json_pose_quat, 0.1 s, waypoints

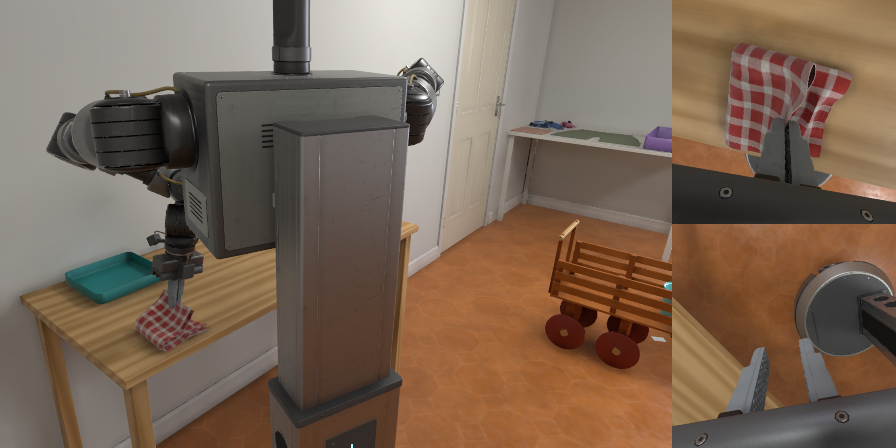R 284 -318 163, 0 7 -100, -100 4 0, 30. L 372 161 81, 3 17 -99, 30 -94 -15, 2. Base. Camera -717 381 692, 79 -49 -36, -52 -85 3
{"right": {"position": [0.284, -0.318, 0.163], "rotation": [0.023, -0.694, 0.720, 0.023], "gripper": 0.030}, "left": {"position": [0.372, 0.161, 0.081], "rotation": [0.082, -0.985, -0.148, -0.027], "gripper": 0.002}, "base": [0.000, 0.000, 0.000]}

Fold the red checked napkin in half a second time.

{"right": {"rotation": [0.022, -0.692, 0.721, 0.024]}, "left": {"rotation": [0.077, -0.986, -0.148, -0.027], "gripper": 0.001}}
